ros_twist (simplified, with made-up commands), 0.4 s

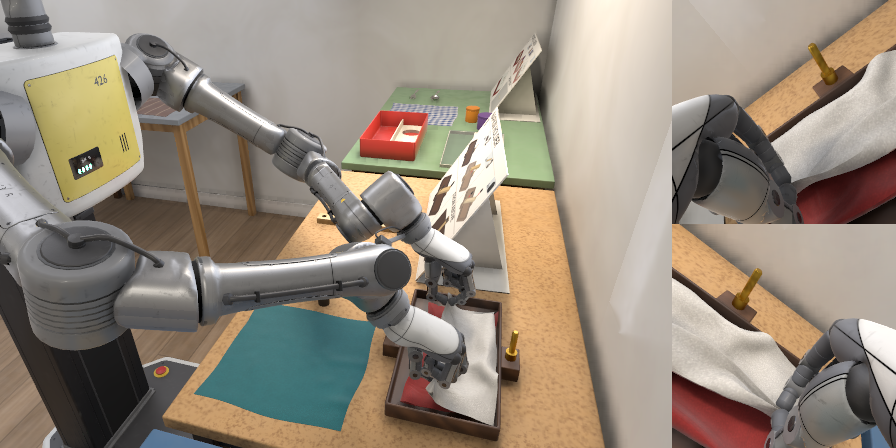R 790 -149 44, 7 0 -100, 100 -1 7, 0, tips 18 43 122, 20 58 122, 7 49 67, -12 47 60. L 792 45 44, 6 -1 -100, -100 0 -6, 0, tips 19 -44 122, 19 -59 123, 7 -49 68, -11 -46 60. Base. Camera 809 -685 627, -26 82 -50, 96 29 -3

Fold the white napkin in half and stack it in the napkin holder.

right_twist: {linear: {x: -0.050, y: 0.001, z: -0.044}, angular: {x: 0.01, y: 0.09, z: 0.00}}
right_gripper: {position: 0.000}
right_thumb: {thumb_x: -0.001, thumb_y: -0.005, thumb_z: 0.002}
right_index: {index_x: -0.001, index_y: 0.003, index_z: 0.003}
right_middle: {middle_x: 0.000, middle_y: 0.000, middle_z: 0.000}
right_ring: {ring_x: 0.000, ring_y: 0.000, ring_z: 0.000}
left_twist: {linear: {x: -0.049, y: 0.000, z: -0.043}, angular: {x: 0.00, y: 0.08, z: 0.00}}
left_gripper: {position: 0.000}
left_thumb: {thumb_x: 0.000, thumb_y: 0.006, thumb_z: 0.003}
left_index: {index_x: 0.000, index_y: -0.004, index_z: 0.001}
left_middle: {middle_x: 0.000, middle_y: 0.000, middle_z: 0.000}
left_ring: {ring_x: 0.000, ring_y: 0.000, ring_z: 0.000}
cmd_vel: {linear: {x: 0.000, y: 0.000}, angular: {z: 0.000}}
